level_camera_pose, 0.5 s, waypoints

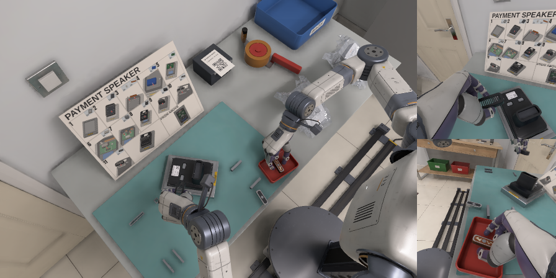R 245 958 344, 21 88 -42, -90 0 -44, 17, tips 15 25 124, 15 69 125, 7 44 70, -10 41 62, -22 40 56. L -83 826 210, 7 87 49, 99 0 -15, 10, tips 15 -29 124, 15 -65 125, 6 -45 63, -10 -43 56, -22 -42 51. Base. Camera 1841, 0 91 42, 100 0 0
R561739336521588458410500456017t500500500i500500500m500500500r500500500l500500500 L479707303507587549599500485010t500500500i500500500m500500500r500500500l500500500 B500500500

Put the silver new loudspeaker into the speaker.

R558730332521589459411500454017i500501500m499500504r500500503l500500502 L479707303507587549599500485000t502483495i503518494
